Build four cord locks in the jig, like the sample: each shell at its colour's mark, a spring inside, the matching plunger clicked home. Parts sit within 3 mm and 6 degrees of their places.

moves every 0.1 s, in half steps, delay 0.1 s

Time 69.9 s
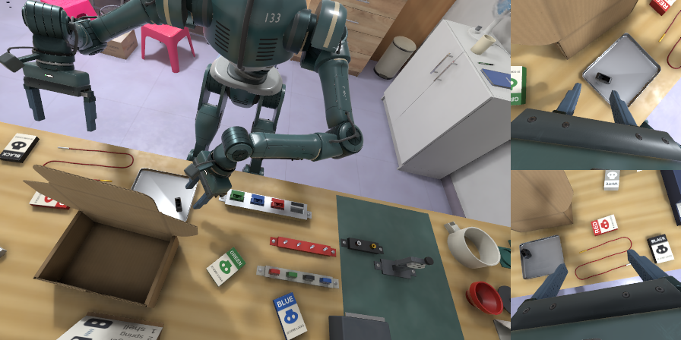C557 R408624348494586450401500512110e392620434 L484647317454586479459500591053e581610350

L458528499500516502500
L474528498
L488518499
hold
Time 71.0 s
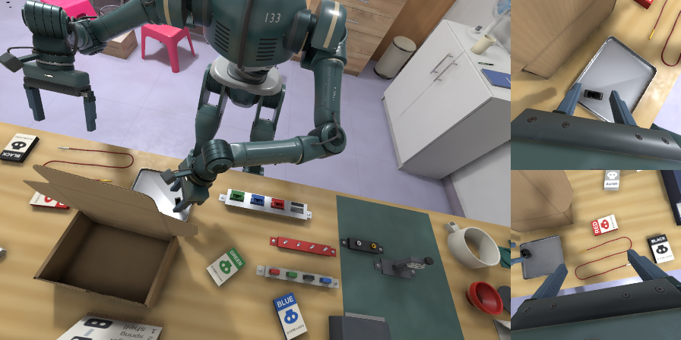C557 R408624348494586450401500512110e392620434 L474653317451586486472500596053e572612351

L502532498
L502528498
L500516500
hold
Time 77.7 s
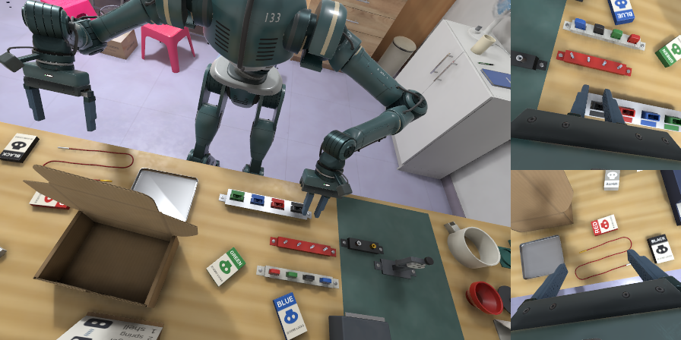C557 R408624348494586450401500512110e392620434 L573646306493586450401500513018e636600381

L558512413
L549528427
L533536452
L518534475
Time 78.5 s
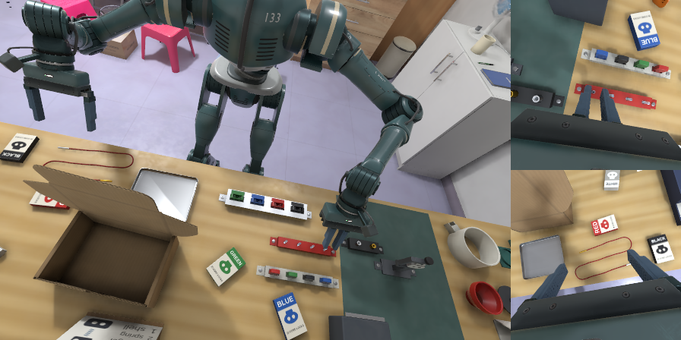C557 R408624348494586450401500512110e392620434 L584653290494587450401500513018e632602378

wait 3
L500510494
L503520488
L501526490502500500500
L500522496
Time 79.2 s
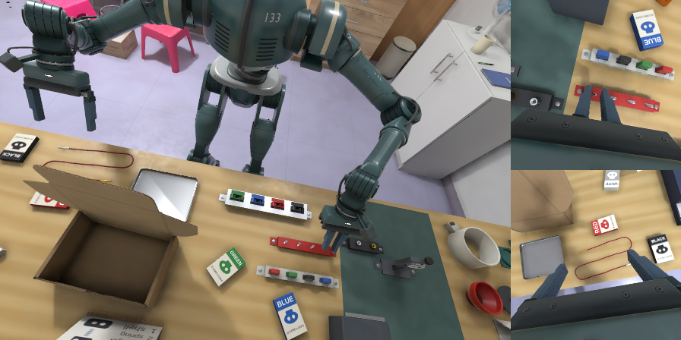C557 R408624348494586450401500512110e392620434 L585656289494587451401500513018e632603377

hold
hold
L500500500
L500500500500500500482
hold
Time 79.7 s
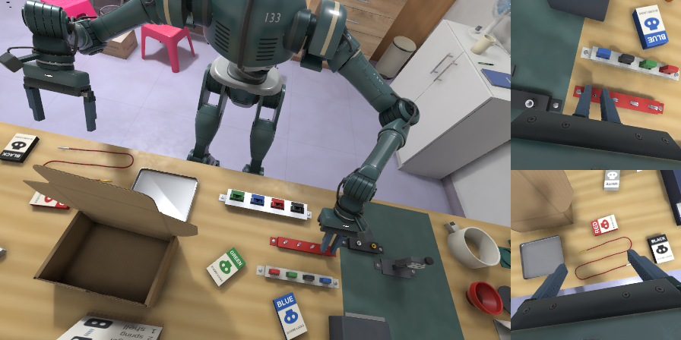C557 R408624348494586450401500512110e392620434 L585658289494587451401500513017e631604377

hold
hold
hold
hold
L500492500
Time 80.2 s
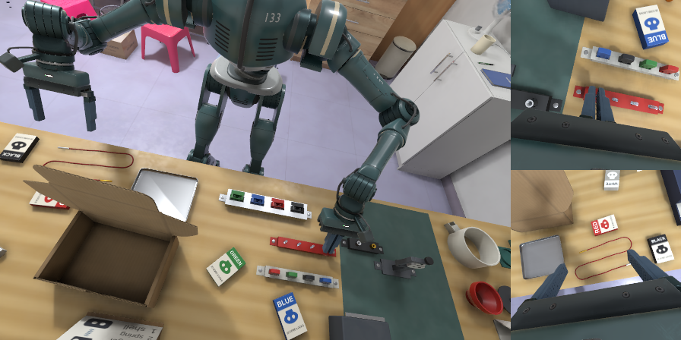C557 R408624348494586450401500512110e392620434 L585658289494587451401500513004e631604377

L500476500
L491458513
L476444537
L460448560
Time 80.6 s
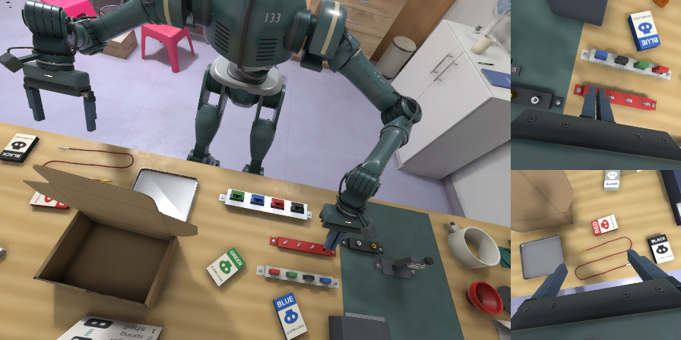C557 R408624348494586450401500512110e392620434 L583652291494587451401500513004e632603377

L449466579
L442486589e513486513
L442502591e507494508
L449512575
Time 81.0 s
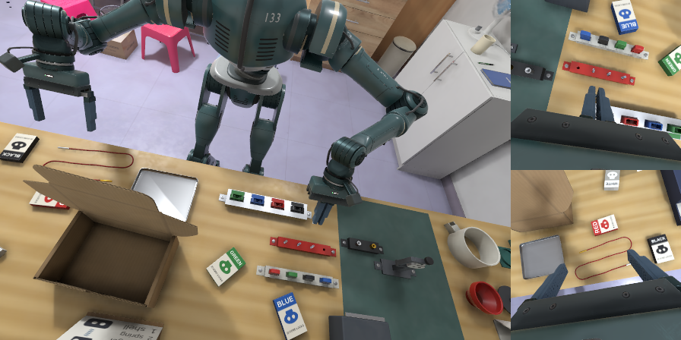C557 R408624348494586450401500512110e392620434 L572646307494587451401500513004e635600380

L465520554
L480516531500500502500
L491510513
hold
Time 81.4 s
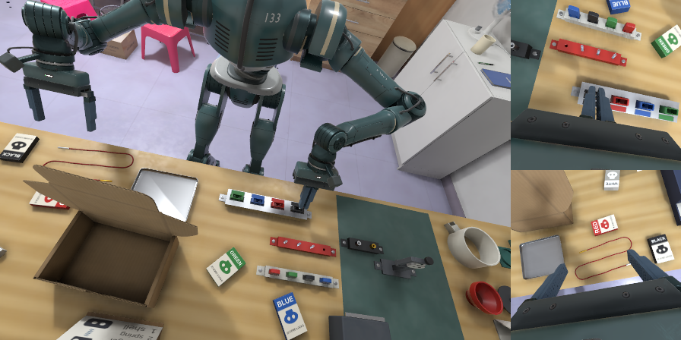C557 R408624348494586450401500512110e392620434 L566649317493587451401500513004e635601381

hold
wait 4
L500508500
L500518500
L500524500
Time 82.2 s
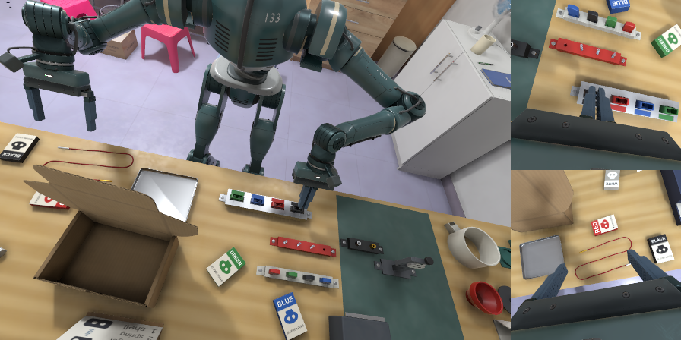C557 R408624348494586450401500512110e392620434 L566650317493587451401500513004e635601381

L500522500
L500520500
L500520502
hold
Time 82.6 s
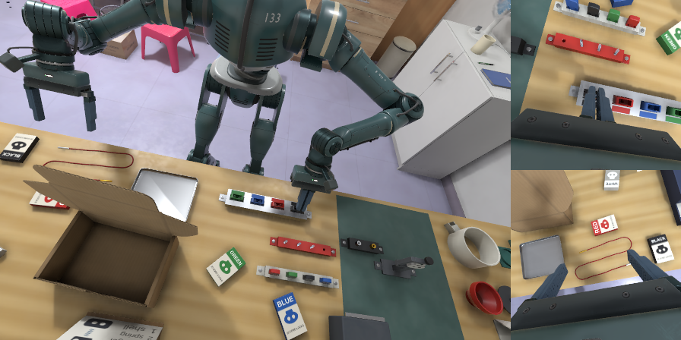C557 R408624348494586450401500512110e392620434 L566654317493587451401500513004e635603381

L500504500
hold
hold
L500500500500500500510
hold
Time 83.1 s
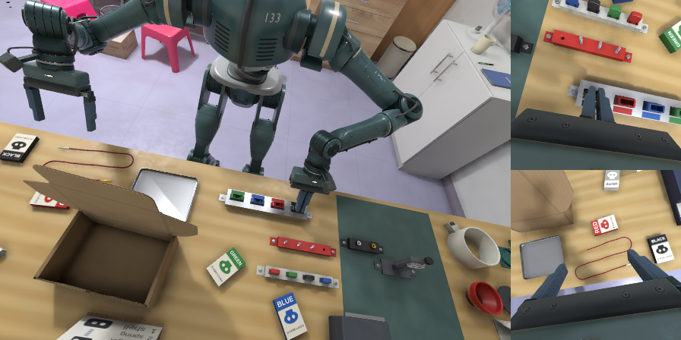C557 R408624348494586450401500512110e392620434 L566656317493587451401500513004e635603381

hold
hold
L500492498500500500504
L502476496
